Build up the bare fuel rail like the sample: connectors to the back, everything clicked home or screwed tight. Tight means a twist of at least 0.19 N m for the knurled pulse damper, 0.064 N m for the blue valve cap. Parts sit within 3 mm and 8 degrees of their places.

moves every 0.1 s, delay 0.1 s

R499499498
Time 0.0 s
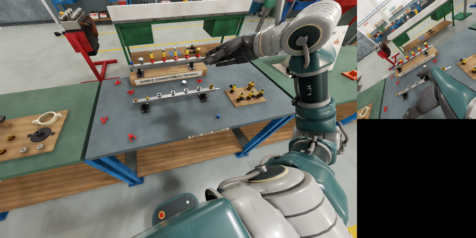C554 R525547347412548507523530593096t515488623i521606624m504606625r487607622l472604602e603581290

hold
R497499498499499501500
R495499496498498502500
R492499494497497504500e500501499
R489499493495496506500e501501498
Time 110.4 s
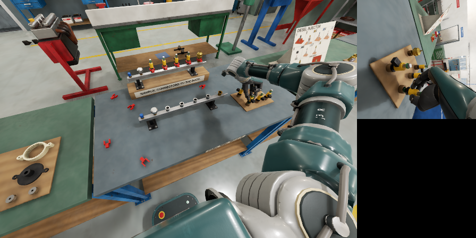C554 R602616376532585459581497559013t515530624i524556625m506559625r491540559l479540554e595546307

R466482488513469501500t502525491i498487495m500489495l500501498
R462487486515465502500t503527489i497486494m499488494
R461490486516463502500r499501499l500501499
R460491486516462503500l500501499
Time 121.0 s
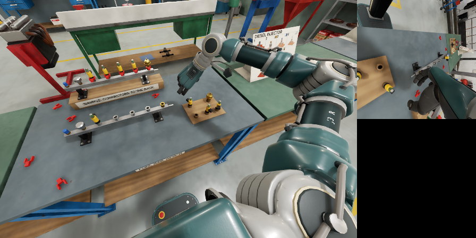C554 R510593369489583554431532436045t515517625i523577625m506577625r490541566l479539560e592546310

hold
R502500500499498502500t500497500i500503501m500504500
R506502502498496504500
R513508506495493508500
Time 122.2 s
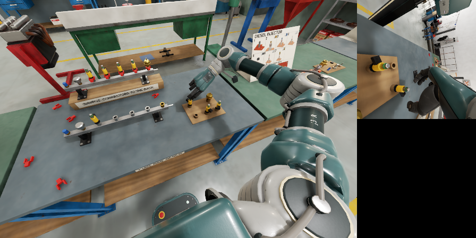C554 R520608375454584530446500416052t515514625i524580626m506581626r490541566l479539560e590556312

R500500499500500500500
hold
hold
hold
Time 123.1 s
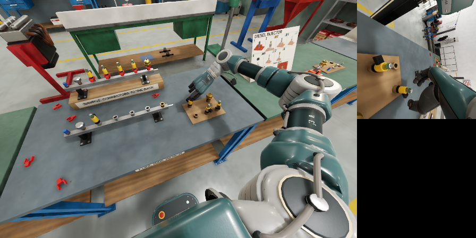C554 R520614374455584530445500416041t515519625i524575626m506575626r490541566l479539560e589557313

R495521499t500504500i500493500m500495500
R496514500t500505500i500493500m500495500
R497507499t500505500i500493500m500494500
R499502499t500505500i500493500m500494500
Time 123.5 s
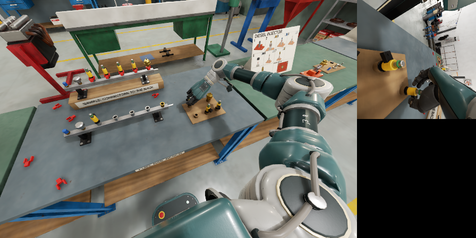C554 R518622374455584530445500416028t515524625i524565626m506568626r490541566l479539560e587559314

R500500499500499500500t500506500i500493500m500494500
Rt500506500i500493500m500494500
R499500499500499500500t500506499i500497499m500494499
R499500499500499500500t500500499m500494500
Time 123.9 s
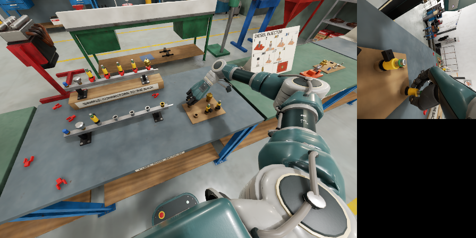C554 R518622374455584529446500416016t515529625i524559627m506561626r490541566l479539560e587559314

R499500499500499500500t500509498i499492498m500497499r500500499
R500499499500499500500t501520494i498488496m500493496r500500497l500500498
R500499499500499500500t502524492i497487496m499492495l501500497
R499499499501499500500t502524492i497486495m499490495r500500497
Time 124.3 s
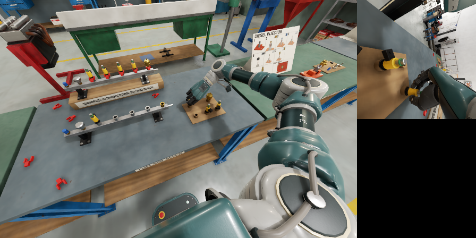C554 R518622374454584528447500415014t515530625i524558626m506559625r490541565l478539558e586559315

Rt502524492r500500497l501501497
Ri497485494r500500497
R500499499500500500500t502525491r500500497l500500498
Rm500489495r500501497l500500498
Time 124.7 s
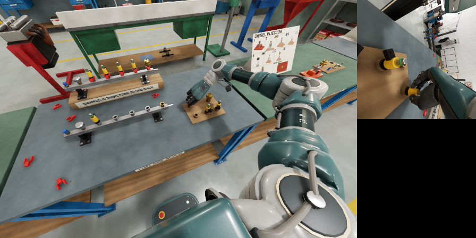C554 R518622374454584528448500415013t515531625i525558626m506559625r490541561l479540555e586559315

R499499498t503526490l500500498
R499495498i496485494m500489494r500501497l500501498
R497490498t503527490i496484494m499488494l500501498
R491483493501502499500r500501498
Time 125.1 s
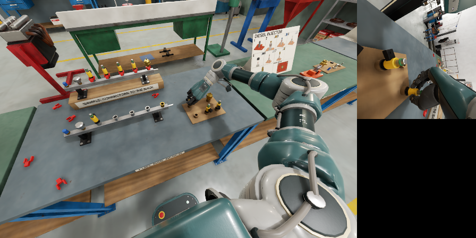C554 R518621374454584528448500415013t515531624i524558626m507559625r490542558l478541552e587559314

R482477487502504498500t503528489l500501499
R469476478503506496500t504529488i497483493m499487493r500501499
R461480471504508495500e506488496
R457484464504510496500e503488498
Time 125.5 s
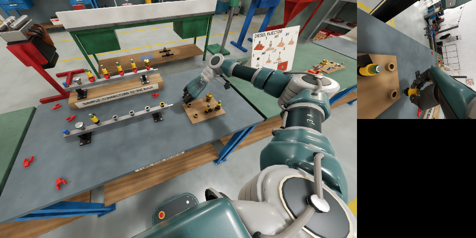C554 R508612368460585534442505419012t515531624i525557626m505560625r490543556l478542551e590554312

R455486461504510496500e500489501
R454488461502508498500e493492506
R453488463501506500500e488494510
R451488468499504502500e479493515
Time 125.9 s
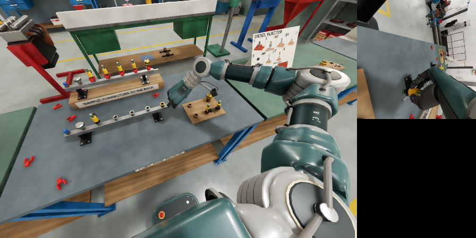C554 R489606353469585542432511427011t515532624i526556626m505560625r490543556l478542551e587550315

R448488473498503504500e474495518
R446488480497503505500e467496520
R444489486497503505500e464496520
R443489491498502505500t505528489m500485493e459494519
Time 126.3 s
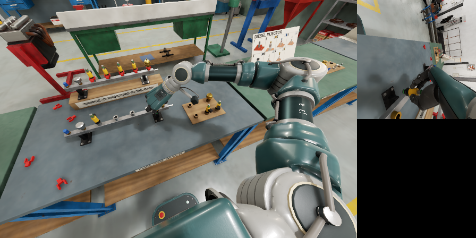C554 R466602343466585541428505430011t515532624i526556626m505560625r490543556l478542551e573548324

R442489493499502504500
R442489494499504503500
R443490494499505502500e449489512
R449493493500505501500
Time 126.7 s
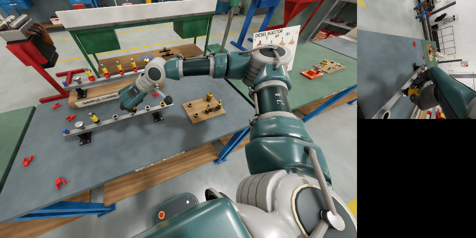C554 R441596340464584540425499434011t515532624i526556626m506560626r490543556l478542551e551543330

R456496491501504500500i494483493
R469502492501503499500
R481504495501503500500
R491504497
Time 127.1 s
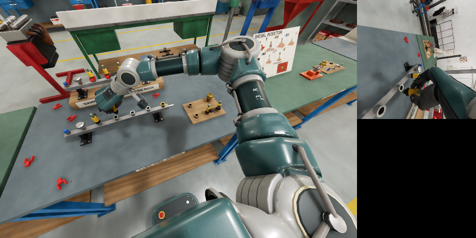C554 R424597338467584542422500438012t515532624i524557626m505560626r490543556l478542551e538541331

R497503498
R499503498
hold
R500501498
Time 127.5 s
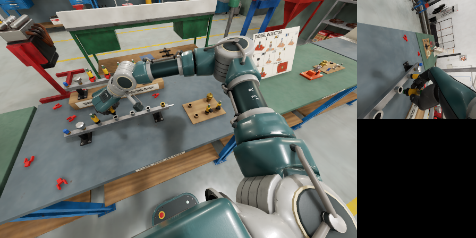C554 R423598338467584543421500439012t515532624i524557626m505560626r490543556l478542551e536541331

R500501498
hold
hold
hold
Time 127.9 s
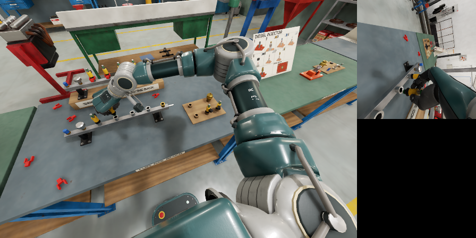C554 R423599337467584543421500439012t515532624i524557626m505560626r490543556l478542551e536541331

hold
hold
R499500498
hold
hold
R500500499
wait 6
R498501499498501498500
R498502499496501497500
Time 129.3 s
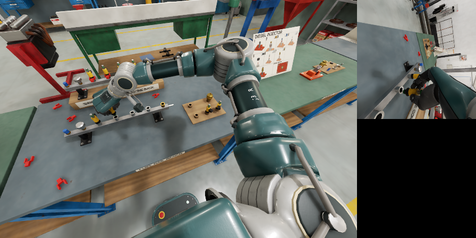C554 R423599338468585542421500439012t515532624i524557626m505560626r490543556l478542551e536542332

R497504499495501496500e492502500
R498506499494502496500
R498509498
R499512498499500499500
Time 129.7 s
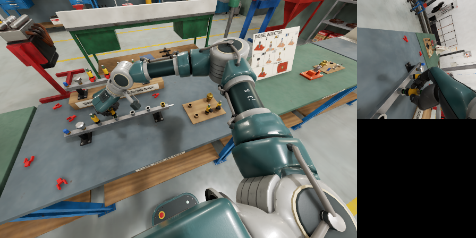C554 R422602337473589536419499441012t515532624i524557626m505560626r490543556l478542551e533543332

R500513498
R500513498
R499511498
R500513499
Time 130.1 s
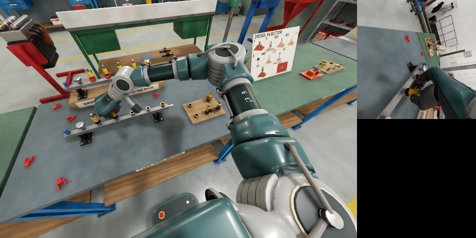C554 R422605338472589537420499441012t514532624i524556626m505560625r490543556l478542551e532545332

hold
Rt504529488i497485493m500487493
R499506500
R499501500
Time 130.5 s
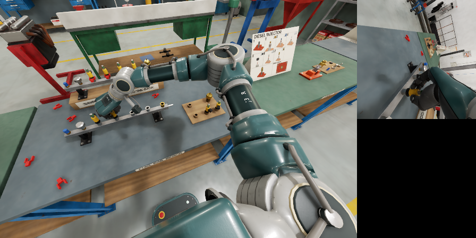C554 R421606338472589537419499441012t514531624i524556626m505559625r490543556l478542551e532546333

R499497499
R499495499e500496500
Re500496500
R499495498
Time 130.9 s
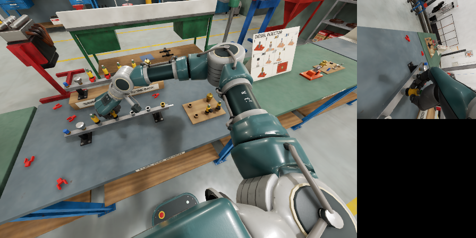C554 R422606337473590536420500441012t515531624i524556626m505559625r490543556l478542551e532545332

hold
hold
R499496498t501515495i498492497m500494497
R499497498t499500500i500499500m500499500
R499498498t500499500i500501500m500501500
